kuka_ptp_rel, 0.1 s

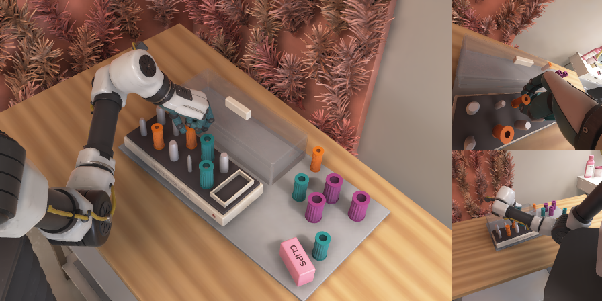R joints 22 6 81 -30 -91 70, 495 -372 928, 0 0 -100, 26 -97 0, 16, tips 15 31 124, 24 62 125, 6 62 125, -10 43 56, -22 42 51. Torso joints 453. Base. Camera -393 -491 1875, 66 3 -75, 5 -100 1

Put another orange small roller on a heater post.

PTP_REL {A1 0.00, A2 0.00, A3 0.09, A4 0.00, A5 -0.07, A6 -0.04}
GRIP(2.2)
SET_thumb({thumb_x -1.5, thumb_y -10.0, thumb_z 3.3})
SET_index({index_x 0.9, index_y 4.6, index_z 1.7})
SET_middle({middle_x 0.2, middle_y 4.2, middle_z 1.9})
